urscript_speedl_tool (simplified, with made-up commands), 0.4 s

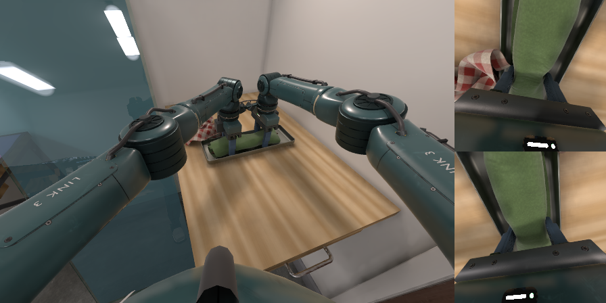R 128 414 537, -1 100 2, -33 -2 94, 58. L 5 414 493, 0 100 1, 33 1 -94, 58. Base. Head -2 42. Camera 1251, 0 67 74, 100 0 0

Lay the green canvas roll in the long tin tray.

right: speedl(in_tool([-0.002, -0.003, -0.041, 0.00, 0.01, 0.00]), a=5)
right: rq_move(114)
left: speedl(in_tool([0.000, 0.002, -0.042, 0.01, 0.00, 0.00]), a=5)
left: rq_move(113)
set_base([0.000, 0.000, 0.000])
set_head([0.00, 0.00])
